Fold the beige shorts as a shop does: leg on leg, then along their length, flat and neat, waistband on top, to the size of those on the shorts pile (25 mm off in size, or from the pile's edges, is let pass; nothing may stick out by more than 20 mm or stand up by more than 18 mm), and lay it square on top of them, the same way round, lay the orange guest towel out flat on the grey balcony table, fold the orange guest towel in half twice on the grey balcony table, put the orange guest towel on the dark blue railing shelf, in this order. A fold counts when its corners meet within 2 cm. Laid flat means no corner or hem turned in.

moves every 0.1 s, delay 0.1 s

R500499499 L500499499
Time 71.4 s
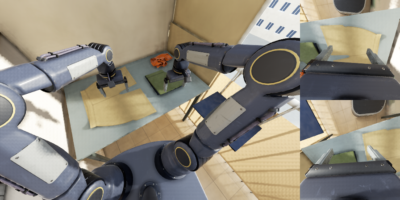C555 R532624362500600500405500470110e558533295 L450616347500600500405500469110e428535276

B502499504
B506496515
B512493530
B518490545
B523487555
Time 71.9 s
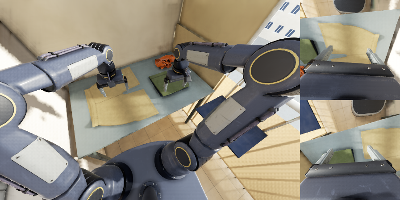C555 R532624362500600500405500470110e558533296 L450616348500600500405500469110e428535277

L499500499 B526485564
B528484570
B528484570
B528485569
B526486564
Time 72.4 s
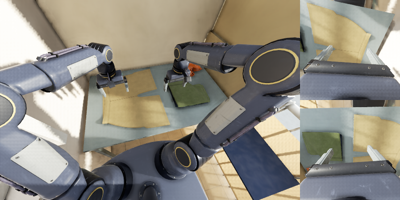C555 R532624362500600499405500470110e559533292 L450616347500600500405500469110e428535276

B522488554
B518490544
B511493528
B505496514
hold
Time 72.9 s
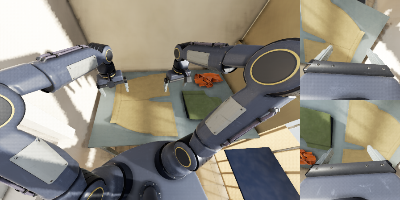C556 R533624361500600499405500470110e558533294 L450617347500600499405500469110e428535275

hold
hold
R499500500
hold
hold
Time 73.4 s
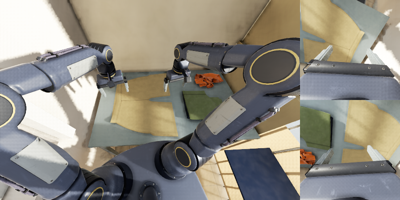C555 R532624362500600499405500470110e558533295 L450616347500600500405500469110e428535275

R500500504501500500500 L498501503501500500500
R499502510502501500495 L496503508502501500495
R499505517503502501500 L494506513503502501500
R499507523504502501491 L492508518504502501491
R499509531506502501500 L490511524506502501500
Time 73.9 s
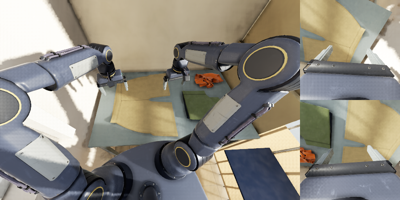C555 R532626368499600503404500472103e557533298 L448619352499600503404500471110e428536278

R498511537507503501495 L488514529507503501491
R498512538507503501500 L487515530507503502500
R499513537508503502495 L488516530507503502495
R499513537508503502500 L488517530508503502500
R499514537508503501495 L489517530508503501495
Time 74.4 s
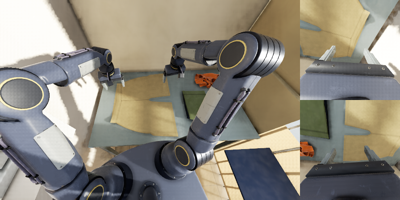C555 R532633388497599515403501477091e552537310 L442627368497599515403500476091e428540286

R498515537508503501500 L489518530508503501500
R499515537507503502495 L489518530508503502495
R499515536507503502500 L489518529507503502500
R499516536508503501495 L491519528507503501495
R498516535508503501500 L491519528508503501500
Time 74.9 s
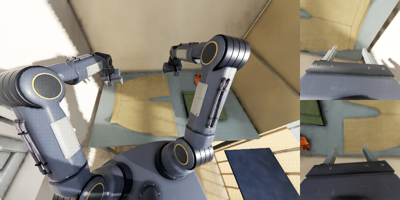C555 R531641408496596528402501482076e547545324 L436637385495596528402501482076e428548296

R498517535508503502495 L491519529508503502495
R498517534508503502500 L491520528507503502500
R499517534507503501495 L492521528507503501496
R499518533507502501500 L492521527507503501500
R498519532506502501495 L492521526507502501496
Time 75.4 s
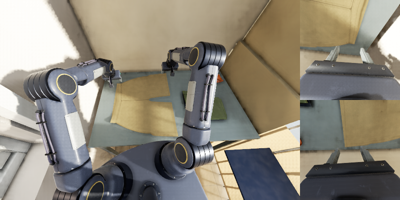C555 R531652428495591540401500488066e544556336 L432649401495591540401500488067e427558306

R499520532506502501500 L493522526506502501500
R498520532506502501495 L493524526505502500495
R499521530505502500500 L494525526505502500500
R499522530505502500495 L494525525506502500496
R500524530506502500500 L494526525506502501500
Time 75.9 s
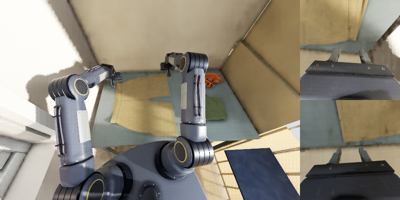C555 R530662444496587548400500491056e541571348 L429661414496587548400500491058e426573316

R499523529506502500496 L494525524505502501500
R499521524505502500500 L496523520505502500500
R499517519504501501500 L496518516504501500496
R500511513503501501500 L498512511
R500507508502501500500 L499508507502501500500
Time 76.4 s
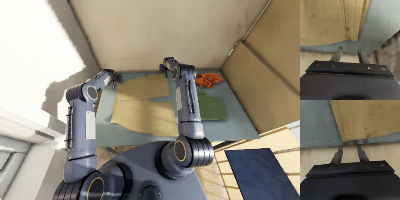C556 R530675460497583556400500495047e538591355 L426675428497583556400500495050e426591323

R499502503 L499504502
R499500500 L498500499501500500500
L500499499
hold
hold
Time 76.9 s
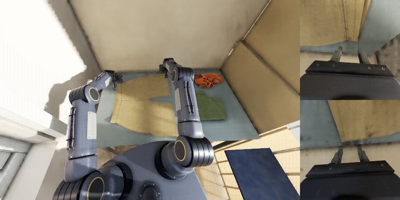C555 R530677462497582557400500495047e537596356 L426677429497582557400500495050e426595324

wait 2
R500497498 L500498498
R499497498 L499498497
hold
R499499498
hold
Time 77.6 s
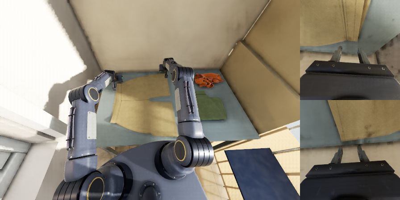C555 R530677462497582557400500495047e537595356 L426677429497582557400500495050e426595324

hold
R500501499 L500501499
R500503499 L501503499
R500507500 L501507500
R500509501 L500510500
R500513502 L500514500
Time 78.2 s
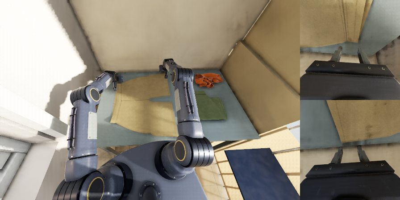C555 R530679462497582557400500495047e537597357 L426678429497582557400500495050e426596324

R499515503 L501515501
R499514502 L501515501
R500511501 L500511501
R500507501 L500508499
R500505500 L500505499
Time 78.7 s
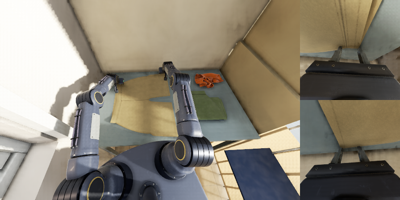C556 R530686464497582557400500495047e537607358 L426686430497582557400500495050e427604326

R500501499500500500497
R500500498500500500496
R500500498500500500509
hold
hold
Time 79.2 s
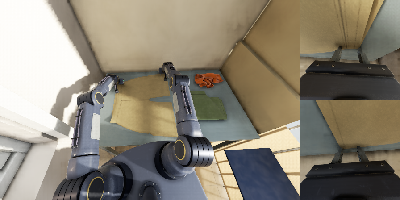C555 R530688464497582557400500495043e536609358 L426687431497582557400500495050e427605326

hold
hold
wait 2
R499500499500500500495 L500502498500500500495
R499501499500500500490 L500502498500500500490
R499501498 L501501498
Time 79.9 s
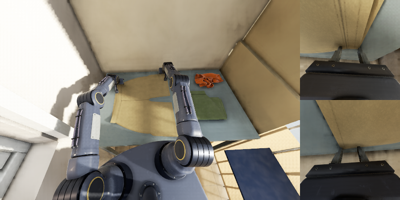C555 R530688465497582557400500495046e536610358 L426687431497582558400500495050e427605326

R498501498500500500490 L502502498499500500490
R498501498500500500496 L502502498
R497501498500500500493 L502501498500500500490
L503501498
R497501498500500500495 L503502498500500499490
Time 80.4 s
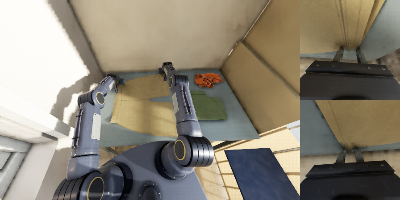C555 R529688465497582557400500495027e536610358 L427687431497582558400499495040e428605326

R497501497 L503502498
R497501497500500500495 L502502498499500500490
R497501498 L503502498499500500490
R497501498499500501495 L503502498499500500492
R496501498 L504502498
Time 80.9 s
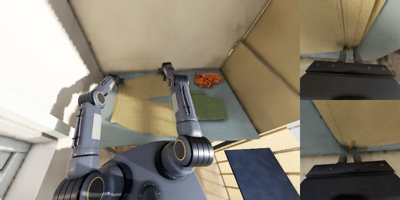C555 R528688465498582558400501495018e535609358 L428687431497582558400500495021e428605326

R497501498500500500493 L503502498500500500493
R496501498500500500493 L503502498500500499493
L503502498
R495501497 L505502498
R494501497 L506502498
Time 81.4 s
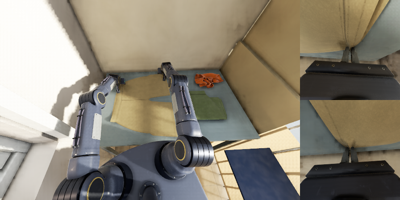C555 R527688465498582558400500496005e535610358 L429687431497582558400500495006e429605326

R495501497500500500490 L504502498
R497501498
hold
hold
hold
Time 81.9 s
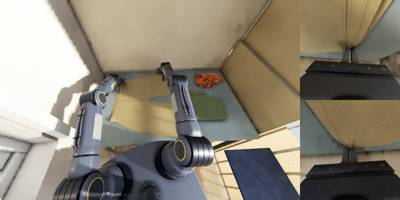C555 R526688465498582558400500496003e534609358 L431687431497582558400500495006e430605327

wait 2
R499497497 L501500497
R499492496 L501497496
R500485495 L501492495
R500479493 L500487494
R500473491 L500482493
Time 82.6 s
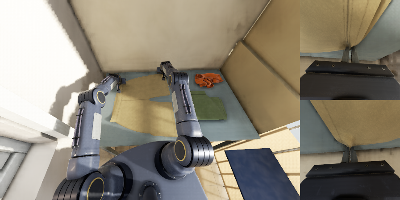C556 R526684463498582558400500496003e534605357 L431685430497582557400500495006e430602326

R500470489 L500480492
R500469488 L501480491
R500469487 L500481491
R500471485 L500481490
R500471485 L500482489
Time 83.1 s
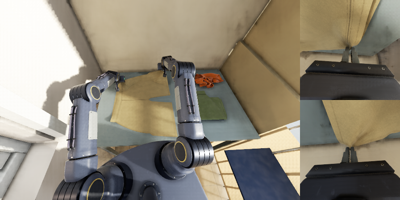C555 R526669457498582558400500496003e535586354 L431676426497582557400500495006e429591324

R501472484 L500482489
R501472482 L500483488
R501473480 L500483487
R501474479 L501484487
R501475478 L501484486
